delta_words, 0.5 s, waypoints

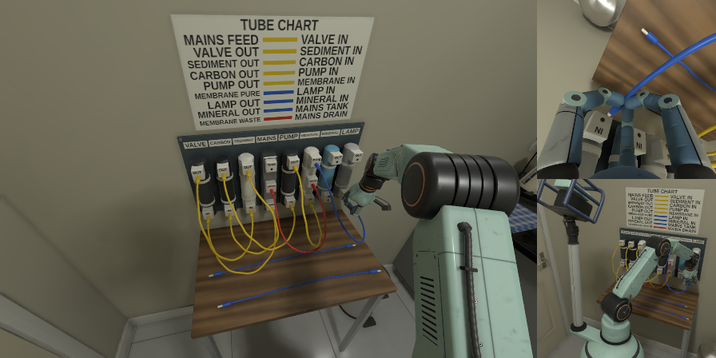R 342 583 590, -4 97 23, -97 2 -25, 1, tips 0 -12 133, 3 4 134, -7 6 133. Base. Head -8 36. Camera 1547, 0 59 81, 100 0 0

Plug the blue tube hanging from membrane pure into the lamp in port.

R right 1 up 3 away 6 tipaway 2 cw 1 open 7t500516488i478486479m516489482 B500500500 E500500
